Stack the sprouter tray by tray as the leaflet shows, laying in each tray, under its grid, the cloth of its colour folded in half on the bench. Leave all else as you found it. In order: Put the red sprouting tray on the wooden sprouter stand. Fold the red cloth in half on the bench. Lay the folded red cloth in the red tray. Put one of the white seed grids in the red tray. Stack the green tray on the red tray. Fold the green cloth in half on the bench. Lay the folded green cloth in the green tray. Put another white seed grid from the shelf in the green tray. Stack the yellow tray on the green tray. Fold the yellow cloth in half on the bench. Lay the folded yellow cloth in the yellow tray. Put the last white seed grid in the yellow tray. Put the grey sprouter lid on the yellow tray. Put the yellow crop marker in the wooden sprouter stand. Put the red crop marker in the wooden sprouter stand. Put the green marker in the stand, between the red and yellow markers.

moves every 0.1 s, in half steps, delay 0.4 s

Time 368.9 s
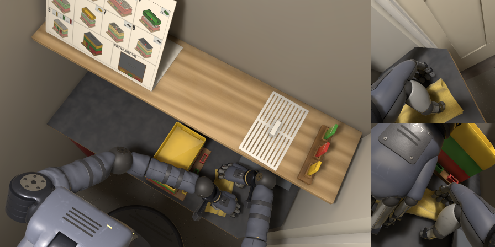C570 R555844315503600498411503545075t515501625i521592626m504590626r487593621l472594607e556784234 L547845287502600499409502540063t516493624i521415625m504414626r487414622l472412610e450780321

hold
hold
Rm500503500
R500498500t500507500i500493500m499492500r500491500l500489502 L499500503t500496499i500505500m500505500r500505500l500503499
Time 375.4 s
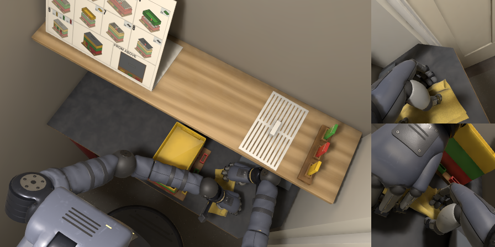C570 R558845316499600500406499533029t515525624i521569625m504569625r487570622l472572609e557783240 L550845288499600500406499534029t515475624i521432625m504431625r487431622l472429609e453779317

Ri500502500
Rm500501501
Ri501503500
Lt501500499
hold
Rt500503500i500498500m500496500r500496500l500496500 L498506501t501494499i500504500m500504500r500504500l500505500
R498506501t500504500i500496500m500495500r500495500l500495500 L497506502t500496500r500505500
R497506502r500495500l500495500 L495506503i500505500m500505500r500505500l500505500
R498506501t500503500i500496500m500495500r500495500l500495500 L495508503t500497500i500506499m500505500r500505500l500505500
R497506499t500503500i500496500m500495500r500495500l500495500 L495508503t500496500i500507499m500505500r500505500l500505500
R497506499t500503500r500495500l500495500 L493508504m500505500r500505500l500505500
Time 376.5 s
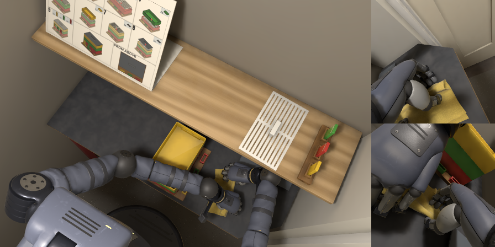C570 R558845316499600501405499533029t515525624i521569625m504569625r487569622l472571609e557783240 L550845288499600500406499534029t515475624i521432625m504432625r487431622l472429609e454779317

R498506501t500503500i500496500m500495500r500495500l500494500 L493508504t500496500i500505500m500505500r500505500l500505500
R498506501t500503500i500496500m500495500r500495500l500494500 L495508503t500497500i500504500m500505500r500505500l500505500
R498508501t500504500i500496500r500495500l501494500 L495506503t500497500i500504500m500505500r500505500l501505500
R498508501i500496500m500495500r500495500l501494500 L495508503t500497500i500505500m500505500r500506500l501505500
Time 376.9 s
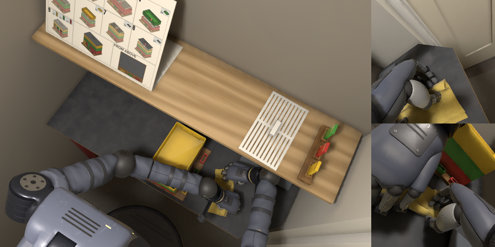C570 R557845317499600501405499533021t515529624i521565625m504564625r487563622l472565609e556783240 L550845288500600500406500534021t515471624i521434626m504438625r487437622l472435609e453779318

R497506499t499504500i500496500m500495500r500495500l500494500 L495508503t500496500i500505500m500505500r500506500l500505500
Rt499504500i500496500r500494500l500494500 L495506503t500496500i500506500m500505500r500506500l500505500
R502508499t500505500i500496500m500495500r500494500l500495500 L495508503t500496500i500508499m500505500r500506500l500505500
Rt500506500i500495500m500495500r500495500 Lt500496500i500509499m500505500l500504500
